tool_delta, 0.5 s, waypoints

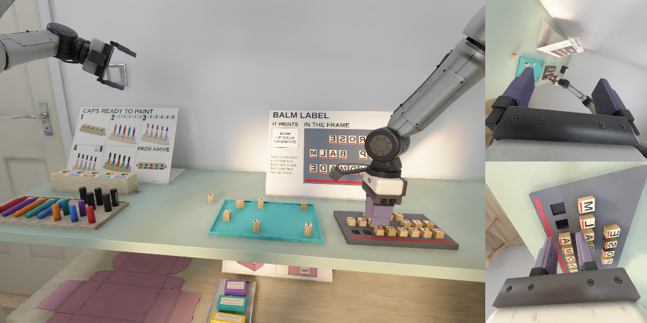R 313 294 580, 0 100 0, 11 0 99, 32. L -350 -43 862, 85 42 31, 40 -91 12, 94. Base. Camera 1151, 0 27 96, 100 0 0

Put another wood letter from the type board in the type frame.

R676561498500500562500 L500500499 B500500500
